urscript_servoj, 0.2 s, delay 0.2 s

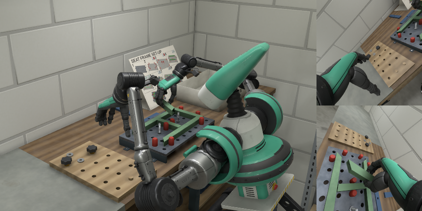R joints 126 56 -80 114 110 -67 2, 484 -74 166, 4 7 -100, 49 87 8, 19, tips 15 30 124, 23 64 125, 7 64 125, -10 43 55, -22 42 50. L joints 134 92 -57 113 108 -108 15, 359 382 270, 0 0 -100, -97 24 0, 96, tips 15 12 123, 21 -106 124, 4 -106 125, -13 -107 122, -28 -104 102. Torso joints 122. Base. Camera -371 1156 804, 54 -74 -40, -81 -59 1
servoj([2.2062, 0.9697, -1.4030, 1.9840, 1.9142, -1.1674, 0.0283]) # right
rq_move(204) # right
set_thumb([0.015, 0.030, 0.124]) # right
set_index([0.023, 0.064, 0.125]) # right
set_middle([0.007, 0.064, 0.125]) # right
set_ring([-0.010, 0.043, 0.055]) # right
set_little([-0.022, 0.042, 0.050]) # right
servoj([2.3359, 1.6102, -0.9947, 1.9759, 1.8888, -1.8785, 0.2543]) # left
rq_move(0) # left
set_thumb([0.015, 0.012, 0.123]) # left
set_index([0.021, -0.106, 0.124]) # left
set_middle([0.004, -0.106, 0.125]) # left
set_ring([-0.013, -0.107, 0.122]) # left
set_little([-0.028, -0.104, 0.102]) # left
set_torso([0.122])
set_base([0.000, 0.000, 0.0000])

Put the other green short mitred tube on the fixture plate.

servoj([2.1497, 0.7388, -1.3779, 1.8441, 2.0272, -1.1491, -0.2113]) # right
rq_move(242) # right
set_thumb([0.018, 0.056, 0.114]) # right
set_index([0.022, 0.050, 0.120]) # right
set_middle([0.006, 0.052, 0.120]) # right
set_little([-0.021, 0.041, 0.051]) # right
servoj([2.3404, 1.6060, -0.9896, 1.9723, 1.8903, -1.8854, 0.2569]) # left
set_torso([0.121])
set_base([0.000, 0.000, 0.0002])
